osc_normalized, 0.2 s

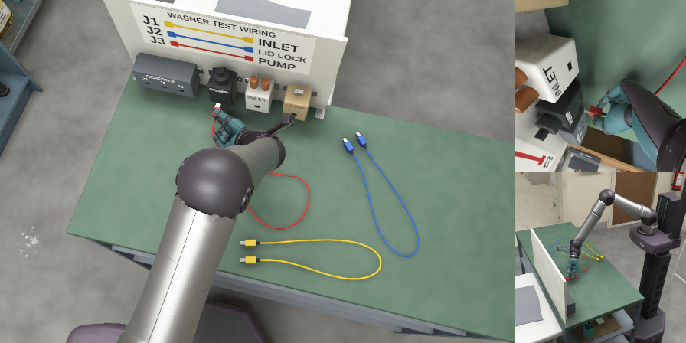R 682 69 63, 55 83 -5, 0 -6 -100, 2, tips 15 35 124, 16 60 125, 7 45 62, -10 42 56, -22 42 51. Base. Camera 216 -147 987, 34 8 -94, 23 -97 0

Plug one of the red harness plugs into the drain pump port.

[0.039, 0.011, -0.038, 0.000, 0.000, 0.000, 1.00, 0.000, 0.000, 0.000, 0.000, 0.000, 0.000, 0.000, 0.000, 0.000, 0.000, 0.000, 0.000, 0.000, 0.000, 0.000, 0.000, 0.000, 0.000]
